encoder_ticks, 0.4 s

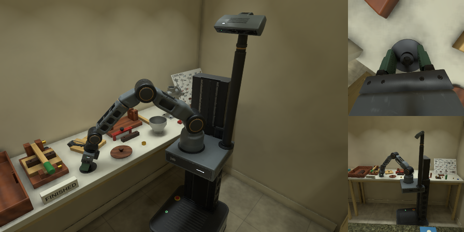R joints 43 47 89 -4 21 7, 484 -401 25, 26 -28 -92, -73 -69 0, 50. Torso joints 512. Base. Camera 948 452 745, -75 -49 -44, -55 83 2
2536,2578,3065,1999,2292,2131,50,512,0,0,2048

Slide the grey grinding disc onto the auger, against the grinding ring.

2536,2578,3066,1996,2291,2133,2,512,0,0,2048
